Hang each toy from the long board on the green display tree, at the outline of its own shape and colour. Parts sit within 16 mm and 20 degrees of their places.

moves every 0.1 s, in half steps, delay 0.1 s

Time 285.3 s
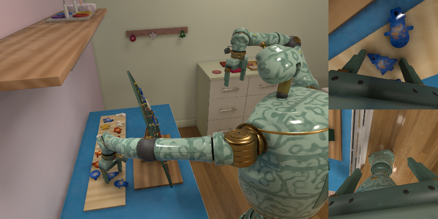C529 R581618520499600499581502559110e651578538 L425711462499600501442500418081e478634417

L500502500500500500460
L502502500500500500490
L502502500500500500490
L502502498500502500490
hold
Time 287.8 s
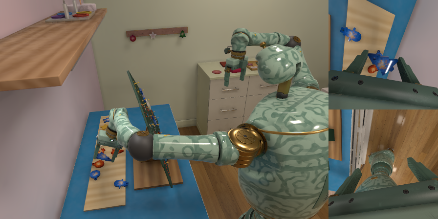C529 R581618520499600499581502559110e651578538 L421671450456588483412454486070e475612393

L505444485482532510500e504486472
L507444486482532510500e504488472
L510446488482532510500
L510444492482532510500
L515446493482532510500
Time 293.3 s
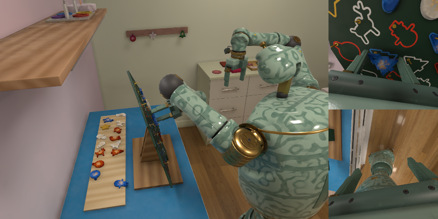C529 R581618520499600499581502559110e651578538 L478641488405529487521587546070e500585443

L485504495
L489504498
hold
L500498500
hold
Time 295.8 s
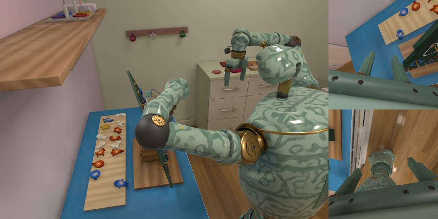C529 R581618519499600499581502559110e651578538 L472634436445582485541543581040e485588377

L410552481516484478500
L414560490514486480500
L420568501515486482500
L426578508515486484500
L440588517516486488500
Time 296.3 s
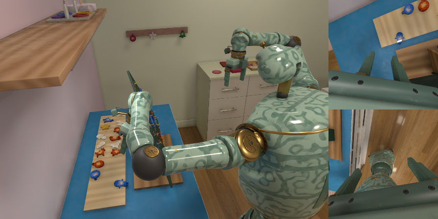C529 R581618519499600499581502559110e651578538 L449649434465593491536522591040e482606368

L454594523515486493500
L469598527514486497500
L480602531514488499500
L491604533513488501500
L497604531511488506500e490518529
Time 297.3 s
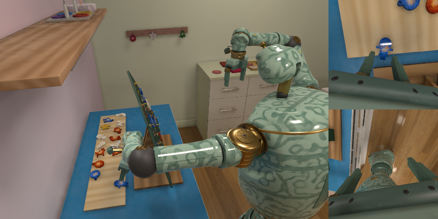C529 R581618520499600499581502559110e651578538 L440698448467594504516501599040e476617381

hold
hold
hold
L500524498
L500548498500500502500
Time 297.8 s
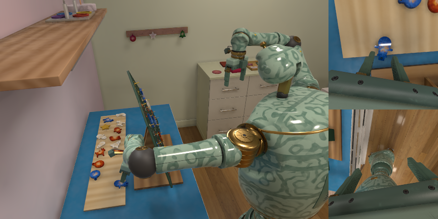C529 R581618520499600499581502559110e651578538 L440701449466594505514500599040e476619382

L500548500
L500534500e499522506
L502518498
L502508498502500500460
hold
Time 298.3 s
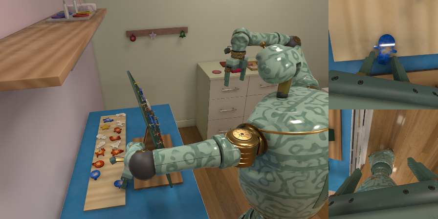C529 R581618520499600499581502559110e651578538 L440710449465594505514500599040e475623385

L500500500500500500500
hold
hold
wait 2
L500486500
L500468500498502500500
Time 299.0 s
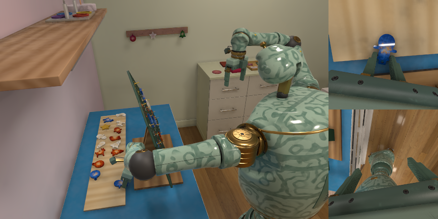C529 R581618520499600499581502559110e651578538 L440711449466594506514499599029e475623385

L500446498491512498500
L498434498485522495500
L496442499482528494500
L493454497480530494500
L491458496479532497500
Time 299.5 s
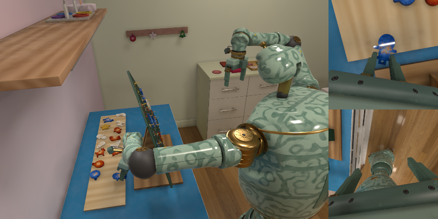C529 R581618520499600499581502559110e651578538 L440698449469595502528508596029e476619383

L491454496481532496500
L490450494481532496500
L490450494481532496500
L490446492481532498500
L492444490483532498500
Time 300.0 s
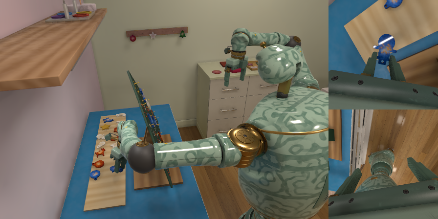C529 R581618520499600499581502559110e651578538 L437685447471596493556523580029e476615385

L493442487484532500500
L492442483484534500500e503480493
L496442482484534500500e505478487
L500442480484534500500
L503440479484534502500
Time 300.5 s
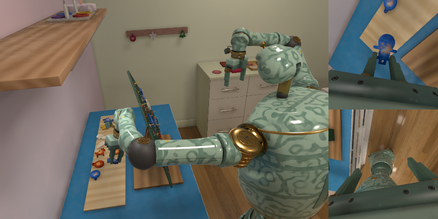C529 R581618520499600499581502559110e651578538 L435670443469594487578533554029e476610382

L507440478486534501500
L511442475484534502500
L517444476484534502500
L523444476484532500500
L530444477484532500500
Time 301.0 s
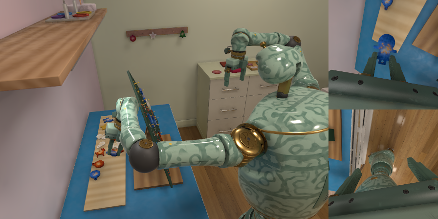C529 R581618520499600499581502559110e651578538 L438654437463592485589540520029e478608376

L538448477484534500500
L547452479484534500500
L556456484484532500500
L565460488481532498500
L572464490481532498500
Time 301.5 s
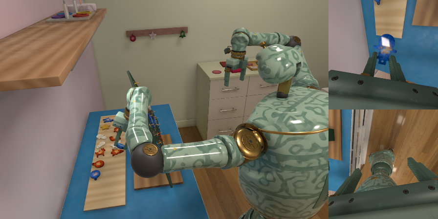C529 R581618519499600499581502559110e651578538 L449640432457589484590541485029e481606370

L577470495481532498500
L582478502481532496500e508458508
L584484508481530496500
L585492512481530498500
L582500517482532500500
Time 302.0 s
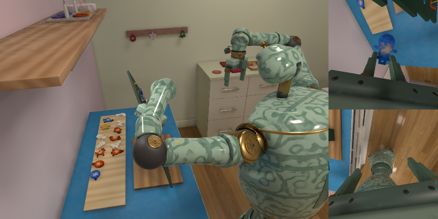C529 R581618519499600499581501559110e651578538 L469633431452586483580534451029e483597371

L575512524482532502500
L568522530480530502500
L560530538480530504500e501460578
L551538544481530506500e503464587
L541544546481530508500e501482596
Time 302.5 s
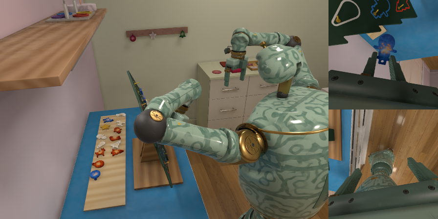C529 R581618520499600499581501559110e651578538 L488637438444581482561525425029e483586385

L533548546482530510500
L522548544482530510500
L515548542482530512500
L509544539481528515500
L502540534481526515500
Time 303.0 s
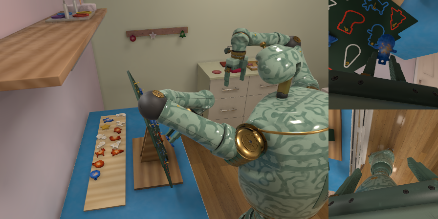C529 R581618520499600499581501559110e651578538 L495649450431571485534514407029e484585411

L494534528481526515500
L490526521482524512500
L492514510490514508500
hold
L502498500500500500500
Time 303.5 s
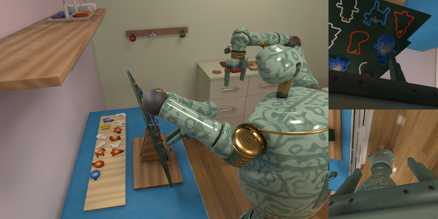C529 R581618520499600499581501559110e651578538 L494657457421560490513501401029e486590425

hold
L498500498
L487504497
L476506495
L472508494
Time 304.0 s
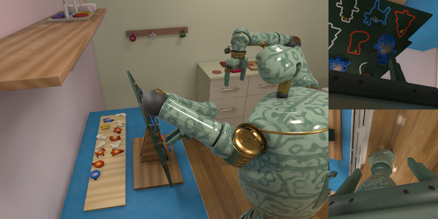C529 R581618520499600499581502559110e651578538 L493657457421560490513501401029e485591424

L474506495
L479506497
L481506496
L483504498
L489502498
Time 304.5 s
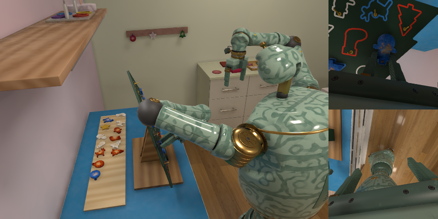C529 R581618520499600499581502559110e651578538 L486659456421560490514501401029e481597418

hold
L500500498
hold
hold
L502500500500500500510
L502500500500500500507
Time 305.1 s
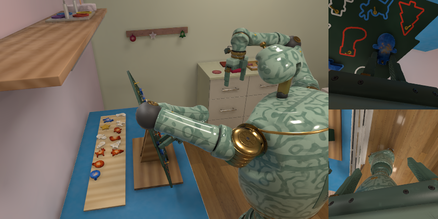C529 R581618520499600499581502559110e651578538 L484660456421560490514501401029e480598416

hold
hold
L504498499
L518492500
L535486502502498500500
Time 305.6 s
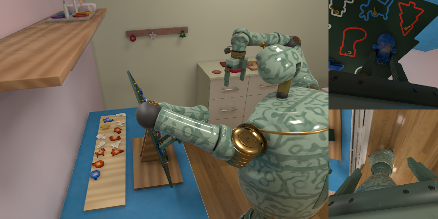C529 R581618520499600499581502559110e651578538 L485660456421560490514501401036e480598417

L551474501509490496500
L557464498517482494526
L541458489521476491500
L519456484525472490500
L503454479525472490500
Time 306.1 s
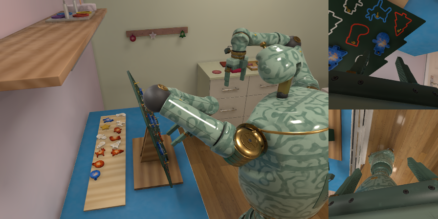C529 R581618520499600499581502559110e651578538 L497651455425565487528513405062e487586422

L499452476525474490500
L494448475525474490500
L486448474525472492500
L478452476525472492500
L472456477525474492500
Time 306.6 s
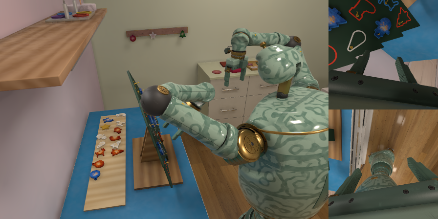C529 R581618520499600499581502559110e651578538 L495638449435575487552531420062e487578403

L463462480525476492500
L455468481525476492500
L448478485525474492500
L440484489525474494500
L435490492527476494500
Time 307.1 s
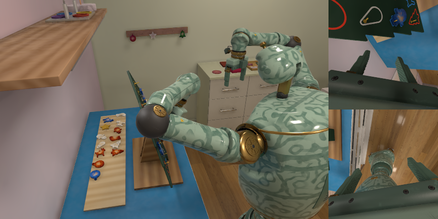C529 R581618519499600499581502559110e651578538 L483630444444583491571542444062e485584384

L431498495527476494500
L426506498527476494500
L425510502527476494500
L423516505528476496500
L422522509528478496500
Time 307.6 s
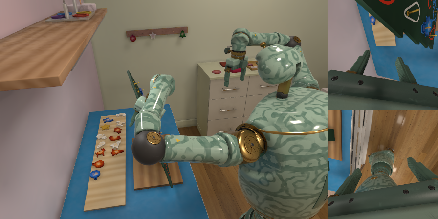C529 R581618520499600499581502559110e651578538 L463631443451587501584547474062e482597373

L425528515528478496500
L428532518528476496500
L431536523528476498500
L433542529528476498500
L436546535529476500500
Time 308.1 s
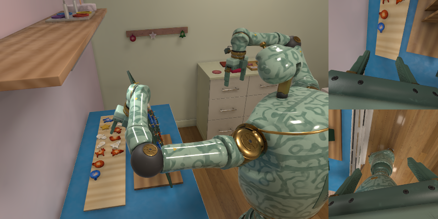C529 R581618520499600499581502559110e651578538 L443639448454588513589546506062e480606371

L441552538529476500500
L442558542529476500500
L442562544529476500500
L445566547529478500500
L448570552529478502500
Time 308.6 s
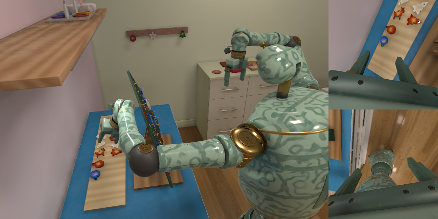C529 R581618520499600499581502559110e651578538 L426655458451584524584538538062e478611376

L449574554529476502500e488516548
L451576556529476500500
L451578558529478502500
L455580555529478502500
L459578554529478502500
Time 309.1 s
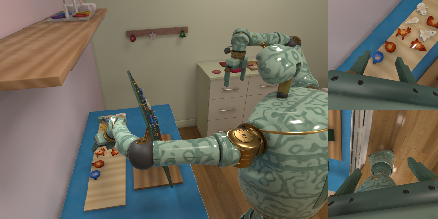C529 R581618520499600499581502559110e651578538 L411675472445576533573525564062e475617390

L461578554529478502500
L466574549529478500500
L472568541529478500500
L481556533527480500500
L489542525521484502500
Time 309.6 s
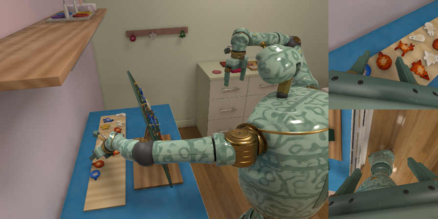C529 R581618520499600499581502559110e651578538 L401695483437567539557506582062e476630407

L497522515513492501500
hold
hold
hold
hold
